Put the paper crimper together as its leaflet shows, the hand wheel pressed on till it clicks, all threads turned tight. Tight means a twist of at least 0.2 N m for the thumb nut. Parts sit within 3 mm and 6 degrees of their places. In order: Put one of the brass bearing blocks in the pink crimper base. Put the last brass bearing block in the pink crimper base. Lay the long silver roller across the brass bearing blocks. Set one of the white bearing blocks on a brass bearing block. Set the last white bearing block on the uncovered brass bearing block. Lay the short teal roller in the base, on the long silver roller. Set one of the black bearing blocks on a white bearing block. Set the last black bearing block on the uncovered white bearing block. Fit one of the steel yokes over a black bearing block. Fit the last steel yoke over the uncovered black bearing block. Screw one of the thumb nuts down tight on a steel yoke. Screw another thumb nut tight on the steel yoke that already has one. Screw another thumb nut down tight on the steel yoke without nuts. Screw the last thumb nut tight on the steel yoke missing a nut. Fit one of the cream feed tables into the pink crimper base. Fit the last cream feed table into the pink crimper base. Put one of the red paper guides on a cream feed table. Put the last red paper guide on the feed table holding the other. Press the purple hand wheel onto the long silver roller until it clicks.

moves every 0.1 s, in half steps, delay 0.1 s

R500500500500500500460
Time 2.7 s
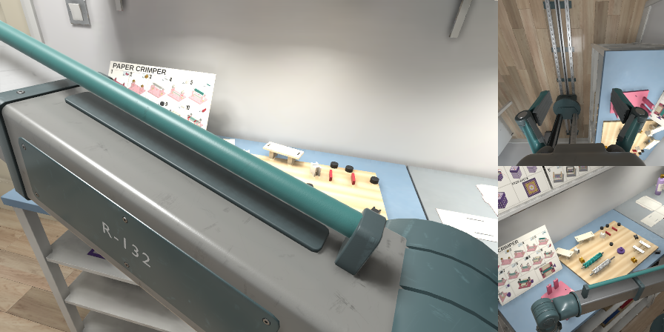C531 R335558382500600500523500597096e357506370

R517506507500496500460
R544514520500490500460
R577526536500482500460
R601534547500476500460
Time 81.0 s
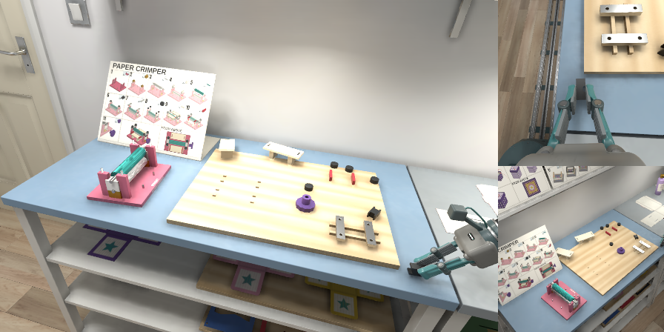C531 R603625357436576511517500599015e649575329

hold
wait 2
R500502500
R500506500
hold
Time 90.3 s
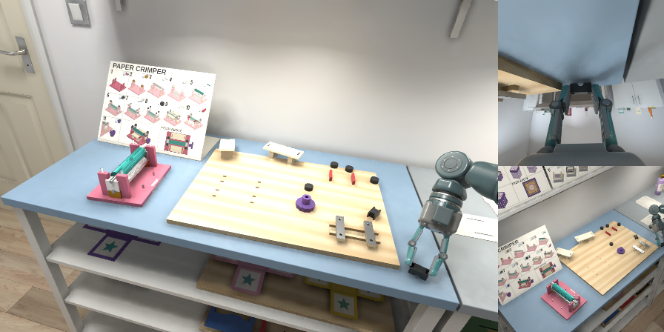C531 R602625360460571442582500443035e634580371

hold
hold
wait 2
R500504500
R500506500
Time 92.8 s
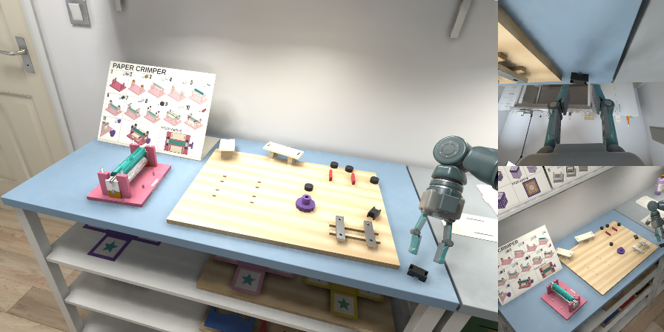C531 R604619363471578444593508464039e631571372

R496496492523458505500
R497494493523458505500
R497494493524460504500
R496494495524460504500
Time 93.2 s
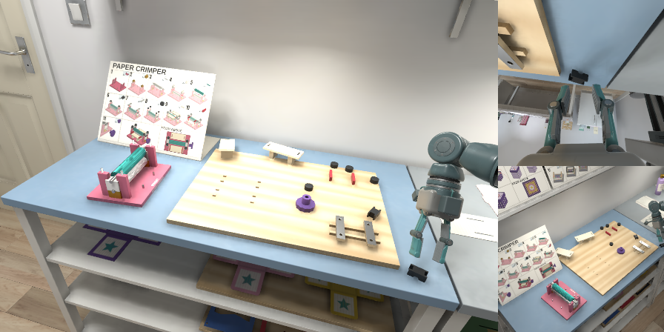C531 R604618362482584449598514488039e625567369

R494494494524460504500
R494494494524458504500
R497494493524458504500
R497494493524458504500
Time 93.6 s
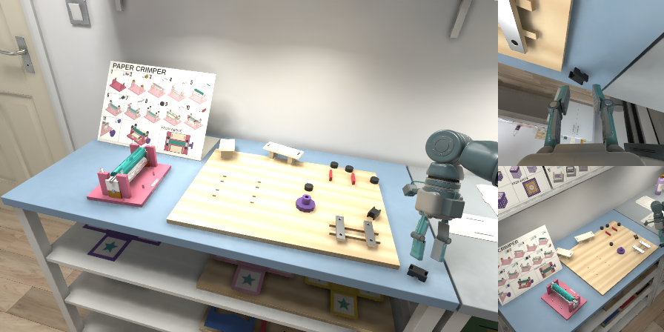C531 R603617361492591460597516517039e620562361

R496494492523460505500
R494494494523460505500
R494494494524460504500
R494494494524460504500
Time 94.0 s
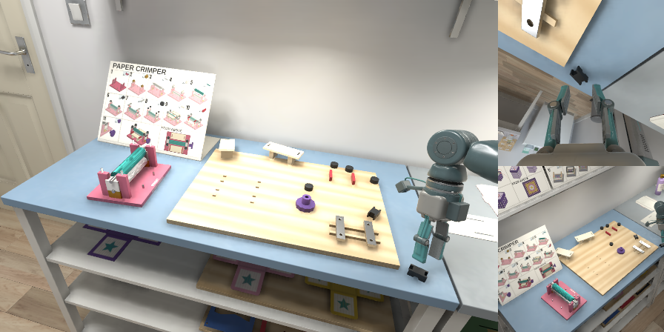C531 R602616360497595469591515538039e617560356

R496494495524460504500
R496494495524458504500
R494494494524458504500
R494494494523460505500
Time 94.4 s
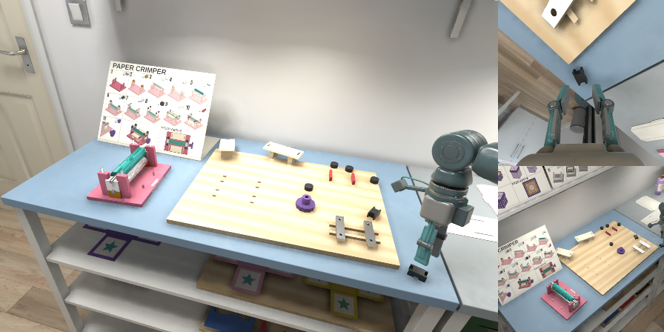C531 R601615359501599484577509563039e615557346

R494492494523462505500
R496494495519466503500
R495496497517472504500
R498498499
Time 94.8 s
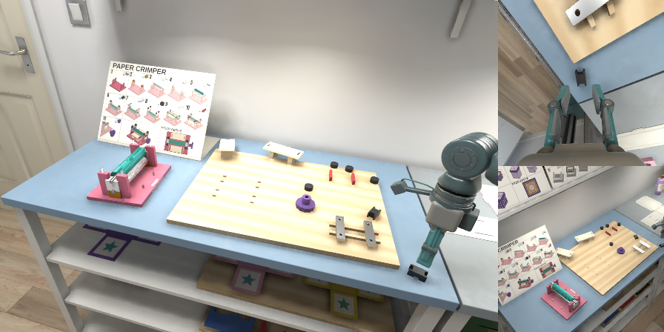C531 R601614358501600497562502579039e615555339

hold
hold
hold
R498522499
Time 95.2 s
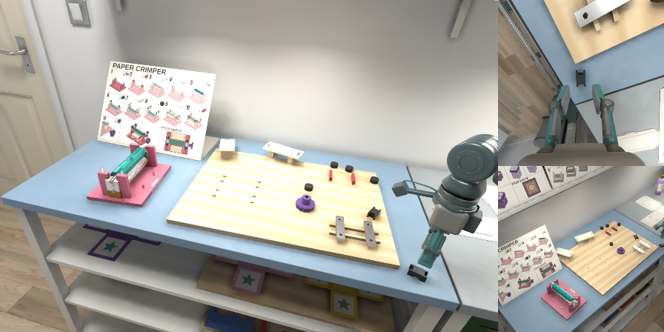C531 R600614358500600500558500582039e616555338

R498544499500502500500
R498558499
R500558500
R500542500
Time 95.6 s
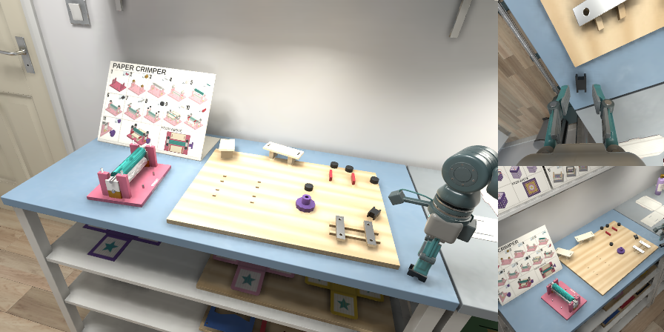C531 R600622358500600500558500581039e615562338

R500526500
hold
hold
hold
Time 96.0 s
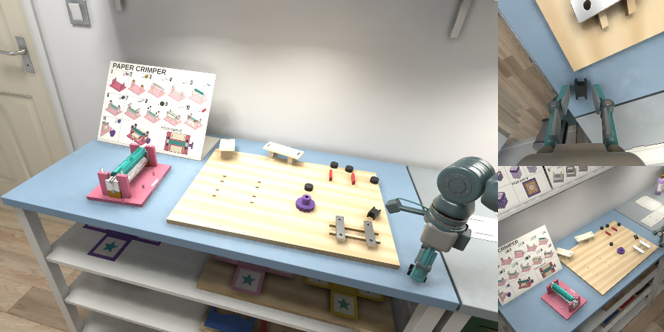C531 R600625358500600500558500581039e615565338

R500500500500500500461
hold
hold
hold
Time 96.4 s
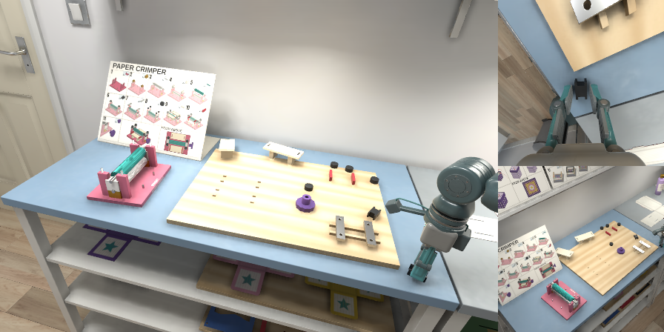C531 R600625358500600500558500581020e615565338

hold
hold
hold
hold
R498472499
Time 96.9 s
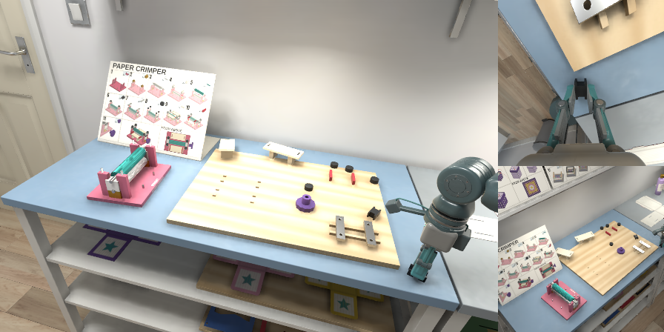C531 R600625358500600500558500581020e615565338

R493442503501496498500
R475416510501488498500
R452412519500476500500
R429426528500466500500
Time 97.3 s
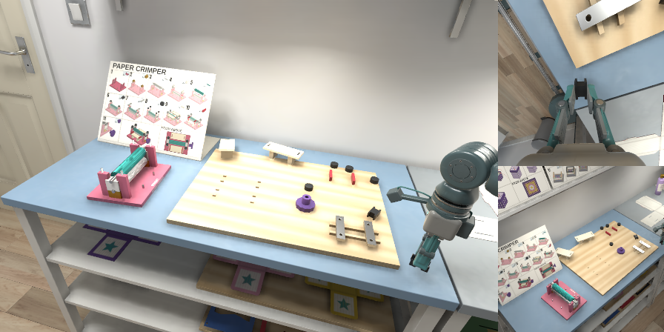C531 R598616358500600500555500583020e614558338

R416442533500460500500
R412456535500456500500
R413464534500456500500
R425470530500462500500
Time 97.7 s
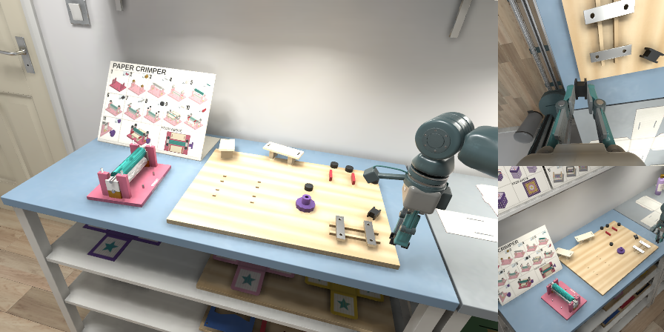C531 R585606364500600500535500594020e602549344

R439476524500470500500
R461486515
hold
hold
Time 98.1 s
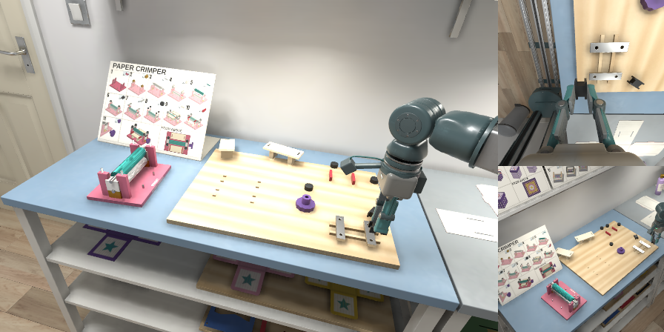C531 R575602368501600500519500598020e591545349

R500500500499498502500
R500500500
hold
hold
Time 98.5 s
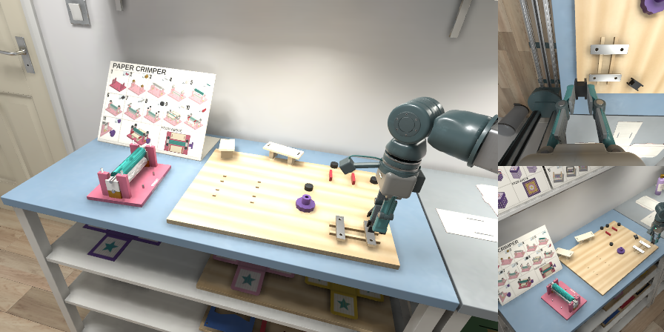C531 R575602368500600500518500598020e592545349

B502500500
B507500500
B515500500
B524499500
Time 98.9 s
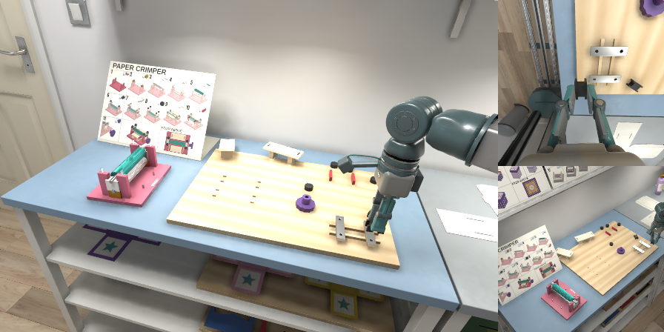C531 R572602368500600500518500598020e589545350

B532499500
B538499500
B545499500
B551499500
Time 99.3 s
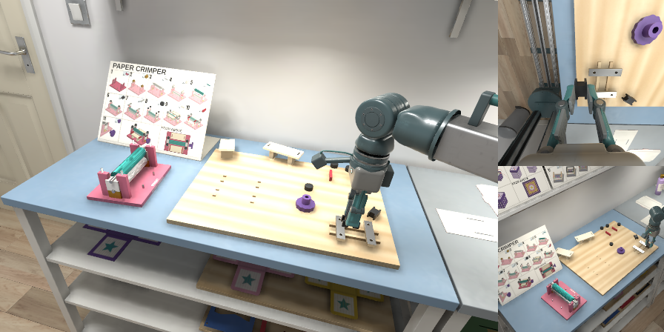C531 R559602372500600500518500598020e578545353

B556499500
B561499500
B565498500
B569498500
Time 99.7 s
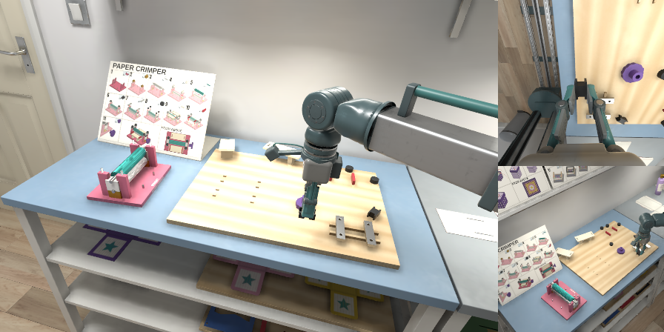C531 R535602378500600500518500598020e555545358

B571499500
B572499500
B572498500
B572498500
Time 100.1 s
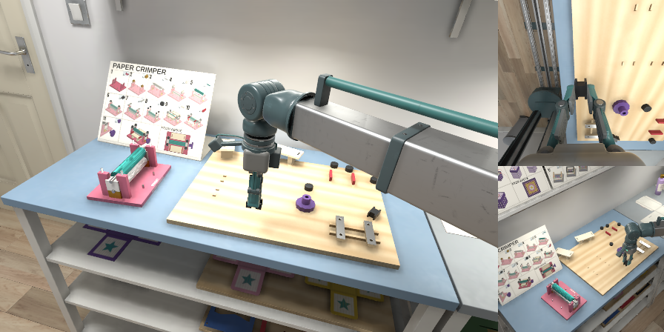C531 R502602386500600500518500598020e519545368

B571499500
B569499500
B566498500
B562498500
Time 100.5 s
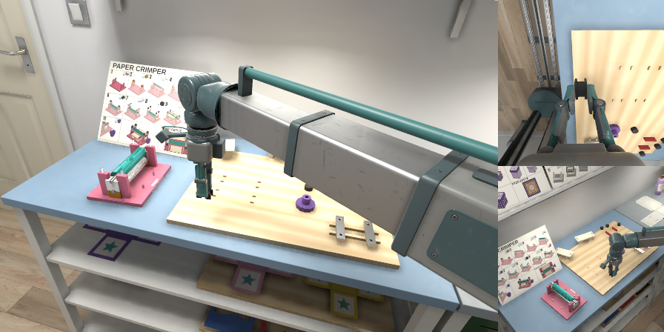C531 R473602394500600500518500598020e490545375

B557499500
B551499500
B545499500
B539499500
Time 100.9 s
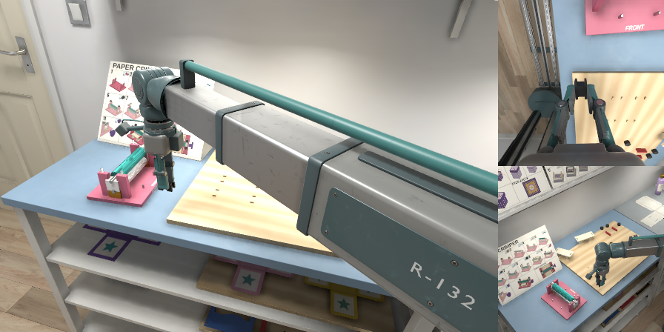C531 R453602399500600500518500598020e472545379

B532499500
B524500500
B516500500
B508499500
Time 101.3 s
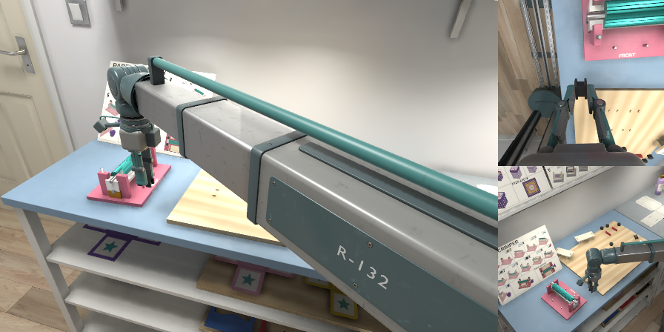C531 R440602402500600500518500598020e457545383

hold
hold
hold
hold
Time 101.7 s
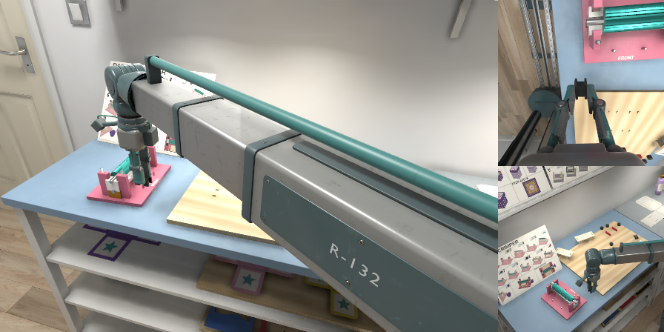C531 R440602402500600500518500598020e457545383

R496498502
R476484511
R449470524500498500500
R421454536
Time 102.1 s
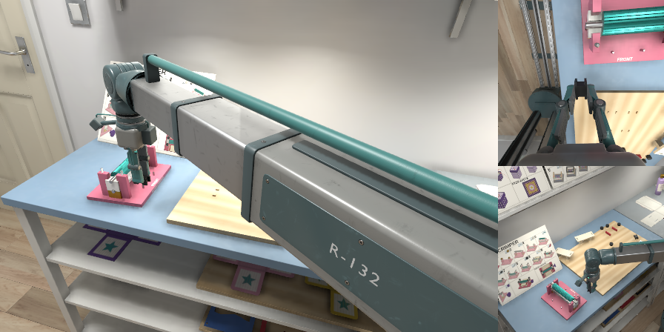C531 R437600403500600500518500598020e454544385

R404450544
R397470547500498500500
R401502545499496502500
R429536532
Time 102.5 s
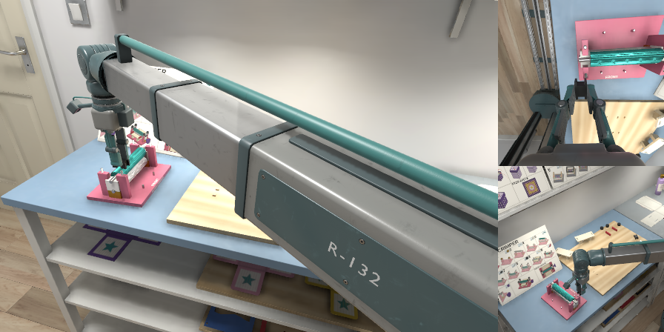C531 R421595411500600499517501599020e438539393

R459554519
R486546507
hold
R500508500
